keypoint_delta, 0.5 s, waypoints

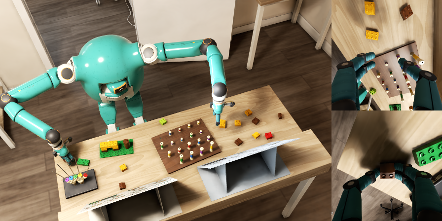R -652 1586 898, -1 100 0, 84 0 -55, 29, tips 0 -22 145, 12 24 146, -12 23 147. L 187 1453 1049, 0 100 0, -4 0 -100, 52, tips 0 35 146, 12 -34 147, -12 -34 146. Base. Camera 2362, -5 79 61, 100 6 0

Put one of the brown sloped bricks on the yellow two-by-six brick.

R499500500515500490485500511t500531485i500474490m500473489 L500500500499501496500501505t500500500i500499500m500500500 B501501500
